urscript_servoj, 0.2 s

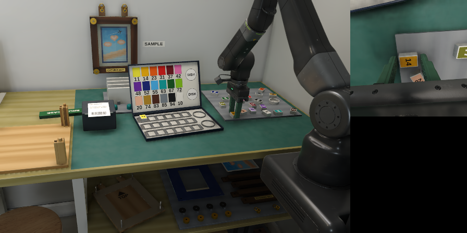R joints -12 53 90 0 37 -78, 555 40 828, 0 0 -100, 100 1 0, 43. Torso joints 487. Base. Camera -512 598 1382, 86 -25 -45, -25 -97 5
servoj([-0.2130, 0.9179, 1.5710, -0.0062, 0.6501, -1.3649])
rq_move(156)
set_torso([0.487])
set_base([0.000, 0.000, 0.0000])

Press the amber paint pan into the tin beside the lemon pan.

servoj([-0.2134, 0.9191, 1.5690, -0.0055, 0.6535, -1.3651])
rq_move(249)
